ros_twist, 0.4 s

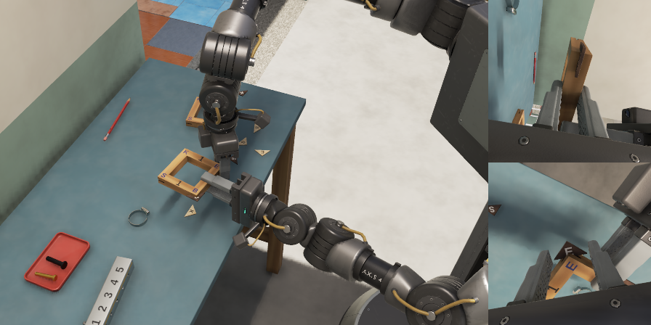R 532 -319 134, 1 0 -100, 14 99 0, 44. L 574 -293 124, 58 -81 0, 0 0 100, 19. Camera 814 457 1014, -27 -63 -73, -92 39 1

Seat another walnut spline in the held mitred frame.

right_twist: {linear: {x: -0.036, y: 0.005, z: -0.007}, angular: {x: 0.01, y: 0.02, z: -0.04}}
right_gripper: {position: 0.044}
left_twist: {linear: {x: 0.000, y: 0.000, z: 0.000}, angular: {x: 0.00, y: 0.00, z: 0.00}}
left_gripper: {position: 0.000}
